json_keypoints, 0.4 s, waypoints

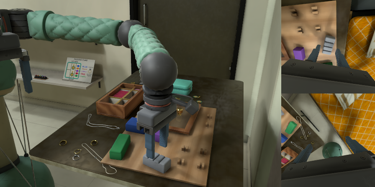R 772 -68 246, 0 0 -100, 0 -100 0, 110. L 962 219 65, 0 0 -100, 15 -99 0, 50. Camera 1320 -184 441, -67 64 -38, 70 72 -1
{"right": {"points": [772.1, -67.9, 366.3, 772.4, -2.9, 246.3, 772.5, -132.9, 246.3]}, "left": {"points": [961.8, 218.9, 185.2, 967.5, 184.6, 65.1, 956.6, 254.1, 65.3]}}

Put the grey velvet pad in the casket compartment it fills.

{"right": {"points": [772.0, -67.8, 366.5, 772.3, -2.8, 246.5, 772.5, -132.8, 246.4]}, "left": {"points": [961.4, 218.8, 181.2, 967.0, 184.5, 61.1, 956.2, 253.9, 61.4]}}
